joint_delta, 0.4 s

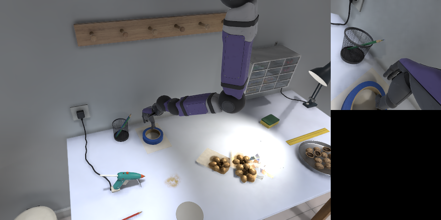R joints 13 -16 85 18 -34 10, 314 -137 65, 0 0 -100, 78 -62 0, 50, tips 15 13 122, 21 77 123, 4 78 123, -12 81 120, -28 84 106. Torso joints 492. Base. Camera 10 738 904, 19 -76 -63, -96 -27 4

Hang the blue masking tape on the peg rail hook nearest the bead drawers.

R508527409480563517491t501509499i500493499m500495499r500495500l500495501 B500500500
